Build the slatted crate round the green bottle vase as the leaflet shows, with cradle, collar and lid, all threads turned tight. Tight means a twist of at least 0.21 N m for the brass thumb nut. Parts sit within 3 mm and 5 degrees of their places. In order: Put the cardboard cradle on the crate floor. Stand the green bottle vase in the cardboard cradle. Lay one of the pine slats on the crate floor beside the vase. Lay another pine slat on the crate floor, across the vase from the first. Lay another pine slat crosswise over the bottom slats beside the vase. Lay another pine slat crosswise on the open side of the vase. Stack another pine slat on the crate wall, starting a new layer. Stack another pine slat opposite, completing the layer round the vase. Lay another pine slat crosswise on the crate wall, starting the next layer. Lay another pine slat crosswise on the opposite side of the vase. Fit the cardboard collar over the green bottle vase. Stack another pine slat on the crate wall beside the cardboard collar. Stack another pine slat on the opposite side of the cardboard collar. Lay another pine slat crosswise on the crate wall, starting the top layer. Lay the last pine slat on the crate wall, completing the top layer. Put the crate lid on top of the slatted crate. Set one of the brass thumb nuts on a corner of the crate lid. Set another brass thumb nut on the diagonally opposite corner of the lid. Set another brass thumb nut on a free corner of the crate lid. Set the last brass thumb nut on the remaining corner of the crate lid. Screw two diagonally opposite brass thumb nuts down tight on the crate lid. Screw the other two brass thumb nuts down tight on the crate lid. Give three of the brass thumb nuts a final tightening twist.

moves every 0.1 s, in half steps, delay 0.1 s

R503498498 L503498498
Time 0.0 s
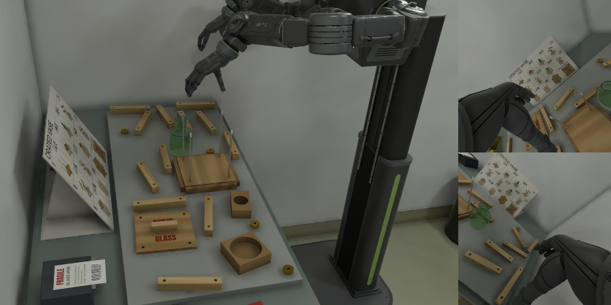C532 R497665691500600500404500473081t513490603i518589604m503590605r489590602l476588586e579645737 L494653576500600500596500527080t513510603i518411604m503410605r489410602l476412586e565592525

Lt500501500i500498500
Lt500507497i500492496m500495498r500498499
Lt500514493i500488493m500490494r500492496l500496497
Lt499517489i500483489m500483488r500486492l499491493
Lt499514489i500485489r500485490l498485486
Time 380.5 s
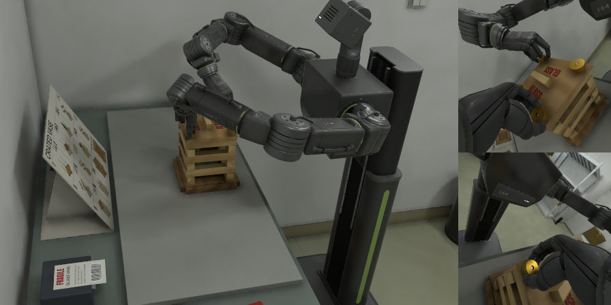C532 R505684605500600500575500434023t513521605i520557605m506557606r492534555l482533550e514644686 L484684568500600501506501400023t512479604i520443605m505445605r491465547l482465543e546649507

R504500499500528500500i500495500m500499499 L504492499497394499500t500502500i500497500m500498500e553444461
R503500501500564500500t500505499i500499500m499498499 L503492501498366501500t500504500i500495500m500495500e563412471
R501500502501598502500t501512498i499499499m499496498r500500498l500500499 L503494501501352502500t501504500m500495500r500500503l500501501e565384499
R501498502500624500500t502514497i499498499m499495498l501500498 L504496502502348503500t501502500i500498500r500501503l500502504
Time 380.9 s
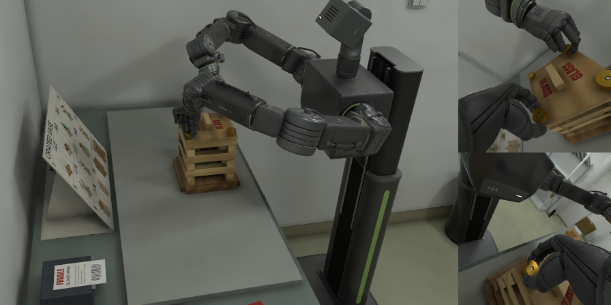C532 R506684605500600501554501416022t512521604i520556605m505556605r492534555l482533550e517643691 L484683567501600498563498422031t512483604i520439606m506440606r491465548l482465543e554637502

R503498501498636501500i499496499m500494498r500500497e562458559 L504496502503348505500r500501506l500501503
R503498501498642501500t503513497i499494499m500493498l501500498 L503496501503346505500l501501505
R504498499497642502500i499493498r500500498l501500498 L502496499501346504500
R504498499497644502500r500500498l500500498e552412494 L499496496499344506500r500500502l501501503e481436625
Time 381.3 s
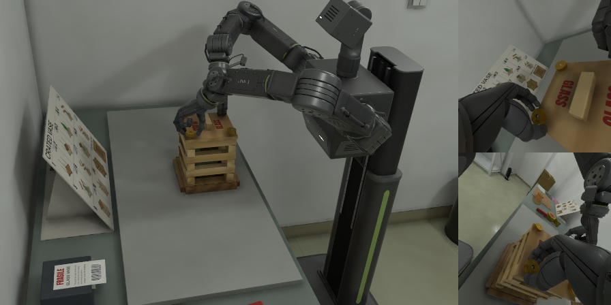C532 R505684605500600502483502401020t512523604i520557606m505556606r492534552l483533547e527636699 L484683568502600500600498492032t513483604i520438606m506438606r492466553l482467548e559618515

R504498499497642502500m500493497r500500498l500500498e533414467 L499496496496344505500r500500502
R503498498498644501500 L499498496496342505500l500500501
R503498498499644503500t503511497r500500498l500500498 L502502499495350503500
R502498499499646503500 L504504502497390502500e467504607
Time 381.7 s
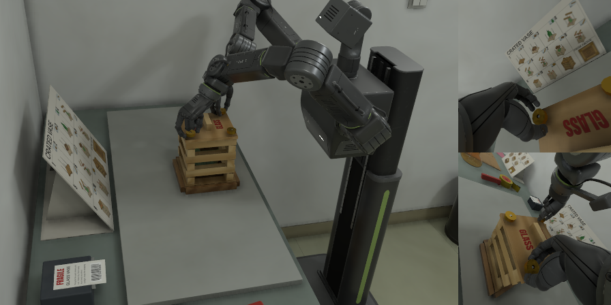C532 R506684605502600501420503440020t512524604i520557605m505556605r492534550l482533545e531622692 L484683567501600501573499569032t513483604i520438606m506438606r492466555l482467550e554613534

R503498498501638504500e511410371 L506504501497436502500
R503498498502602506500r500501499l500501499
R503498498502560506500 L504500499498490501500
hold
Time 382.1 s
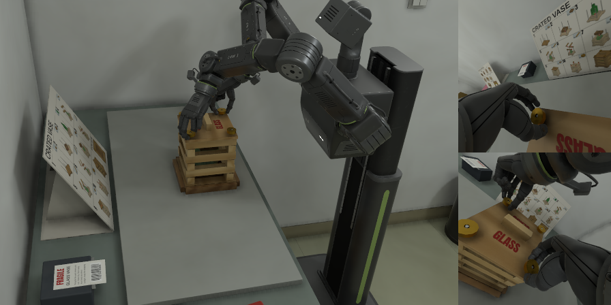C532 R506684605501600500400501497020t512523604i520556605m505556605r492534548l482534544e532611677 L484684567500600500551500586032t513483604i520438606m506438606r492466555l482467550e552613542

R502498499501510502500
Rr499501499l500501499
Rt503508499i498495499m500495499 L503500498
Rt502506499i499496499m500496499r500501499 Lt500498500i500504500m500504500
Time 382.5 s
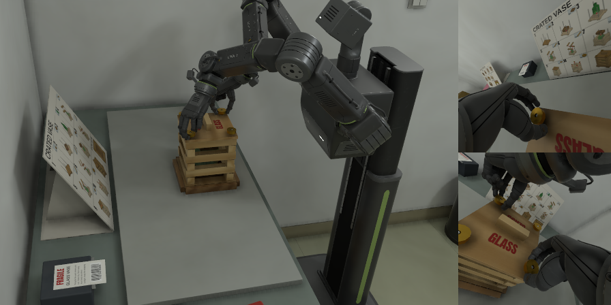C532 R506684605500600500400500501021t512523604i520556605m505556605r491535547l482535543e533610675 L484684568500600500551500586032t513483604i520438606m506438606r492466555l482467550e552613543

R502498499500498500500t501502500i500499500m500499500r501500500 Lt500496500i500506500m500506500
R503498498500492500500t500500499i501500500m500500499r501499501l500499501 L502498499500502500500t500496500i500506500m500506500
R504496499500484500500t500499500i500501500m500501500r500499501 L502498499500504500500t500496501i500506500m500506500e501498502
R503494498500470500500t500499500i500502500m500502500 L502498499500506500500t500501500i500506500m500506500e503496501
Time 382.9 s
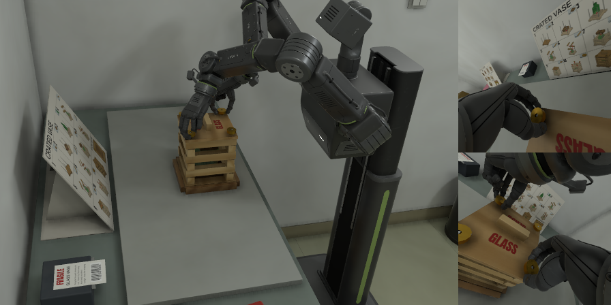C532 R506684605501600500400501498024t512521604i521558605m505557605r492535548l481534543e532611676 L484684568500600500551500586023t513480605i520445606m505444606r492466555l482467550e552613543

R503492501500438500500t500498500i500503500m500502500 L502498499500514500500i500506500m500501500
R503492501500402500500t500497500i500504500m500504500e495560595 L503500501500530500500t500494498i499502499m500503498
R503494501500376500500i500502500e495584613 L503500501502566499500t500487497i499503498m500504497r500500498l500500498e512502433
R501496502498362501500t501498500r500499503l500500501 L504500502502604499500e514524379
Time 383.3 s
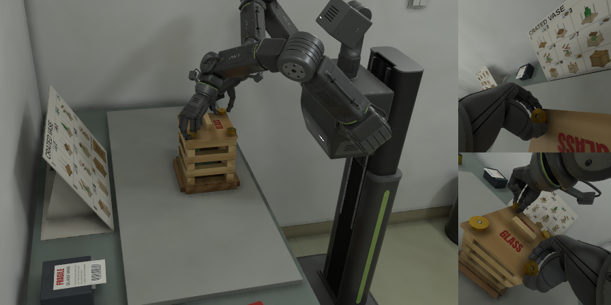C532 R506683605501600501410502457030t512519604i521561605m505561606r492534548l481534544e532618688 L484684568500600500563500578021t513480604i520446606m506445605r492466555l482467549e553612540

R500496500497358502500l501499505 L504498499502632499500t500490498i499505498r500500497l501500498e517546345
R499496498497356502500i499500500r500499503l501499504 L503498498501648502500t500490498m499506498l501499498
R499496498496356501500t500499500r500501504 L503498498501652502500t501489498i499507499m499508498r500500498
R500496500496356501500r500501503l500500501 L503498498502654503500t501487497i499507498r500500498l500500498e518584371
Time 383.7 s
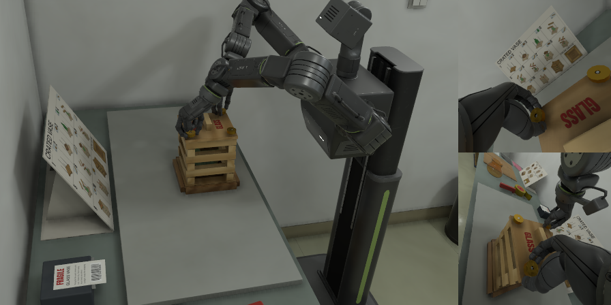C532 R506683605500600503465503406031t513518604i520561605m505562606r492533552l482533548e529633699 L484684568502600499599499515020t513479604i520446605m505445605r492466552l483466547e556620517

R500498500494356499500r500501503l500500501 L502498496502654503500r500500498l500500498
R502498499496354498500l500500501e436554452 L502498496504654502500t500488497r500500498
R503500498496354498500m501500500r500500501l500500501 L501498494504654502500r500500498l500500498
R505500497498360497500l500500501 L499498496503654501500
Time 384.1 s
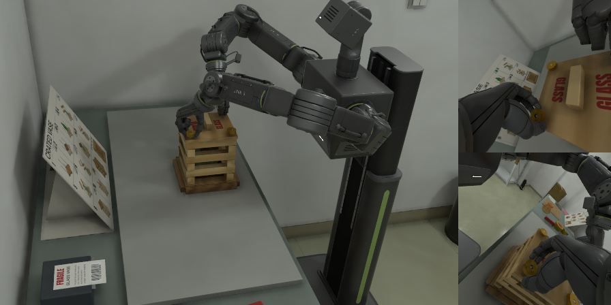C532 R505683605498600502539502408032t512517604i520561605m505562606r492534555l482533549e520642694 L484684568501600498578498438020t514479604i520446605m505445606r492467550l482466545e556635502

R505504497497396495500e452520434 L499500496504656499500e438600519
R503506498 L501500497506650498500t498487496r500499499l500499499
L503498501507612500500
L506498501507568500500t498490497i498510497r500499499
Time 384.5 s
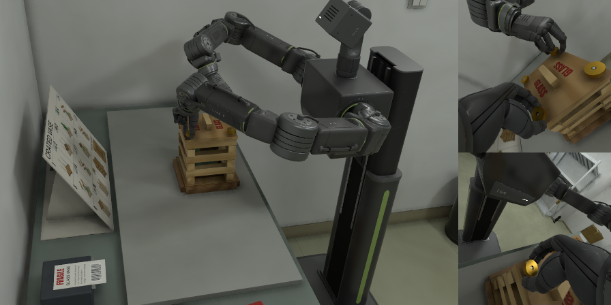C532 R505684605500600500575500434032t512517604i520561605m506562606r492534555l482533549e514645686 L483684567500600498512498401019t514477604i520444606m505446605r492466548l482466543e546649506

L506498501
L504498499502510499500
Lt499493498i499508498m501503498r500499499l500499500
Lt499492498m501504498
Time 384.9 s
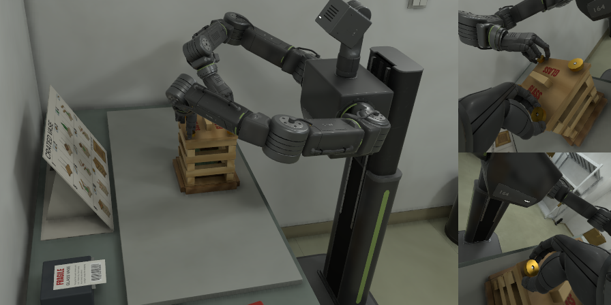C532 R506684605500600500576500435032t512517604i520561605m506562606r492534555l482533550e514645686 L484684568500600500499500400020t512478604i520444605m505446605r492465548l482465543e545651508

Rt500503500i500497500m500496500 Lt499495499i500506499m500503499
Rt500505500i500495500m500494500 L504498499500498500500t500498500i500502500m499501500l500501500
R503498498501502502500t500505500i500495500m500494500 L504498499500494500500t501500500i500499500m499500500r500501501e503490501
Rt500504500i500494500m500494500 L503496501500484500500t500501500i499498500m500499500
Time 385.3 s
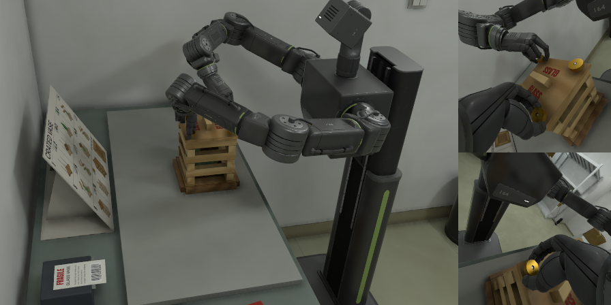C532 R506684605500600500576500435024t513521604i520557606m506557606r492534555l482533549e514645686 L484684568500600500500500400022t512479604i520444606m504445606r492465547l481466543e545650508

R503498498501506502500t500499500i500499500m500498499 L503494501500470500500t500502500i499498500m500498500
R502500499500514500500t500505499i500498499m499497498 L502492499500432500500t500502500i500498500m500498500
R502500499500528500500t501511497i499496498m499495497r500500498l501500498 L502492499500396500500t501504500i500496500m500496500e552446459
R503500501500562500500t501514496i499494498m499494498 L503492501500366500500
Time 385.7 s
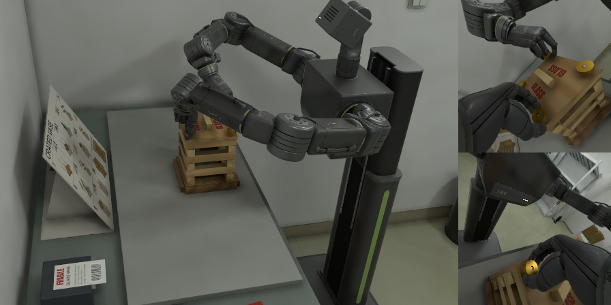C532 R506684605500600501571501430022t513521604i520556605m505555605r492534555l482533549e514645687 L483684567500600499529499404027t512481604i520441606m505443606r492466548l481466543e549646504

R503498501500598500500t501511498i499495499m500496499r500500498 L506494501501354502500t500501500m500496500r500500503l500500501
R504498502498624501500t501508498i500496499m500498499r500500498l500500498e556470568 L507496503502348503500r500501503l501501504e553372531
R504498502498638501500t503509498i500496499r500500498 L507496503502348503500r500501506
R506498501498642501500t503511497i499495499m500497499r500500498l500500498 L504496499502346503500m501499499e522372603
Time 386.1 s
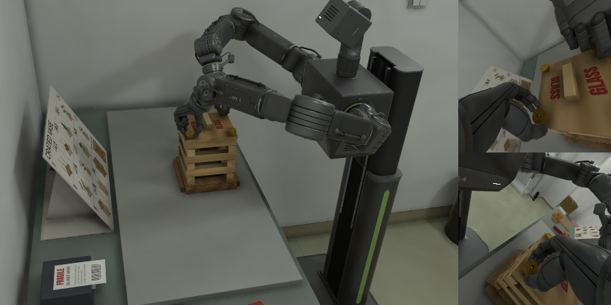C532 R505684605499600502522502402020t511523604i520556605m505555605r492534552l482533546e522641696 L484683568502600499589498454031t512483604i520439606m505439606r492467552l482467546e558628506

R504498499498644501500t504511497i499494499m500495499r499500498l500501498 L501496497501346504500r500499503l500500501
R506498498498642501500r499500498 L499496496498344504500r500500501l500500501e484426632
R506498498497644502500i499493498r500500498l500501498 L499496496496342505500r500500501l500500501
R506498498497644502500r500501498e516416443 L501498497495342503500t500501500l500500501
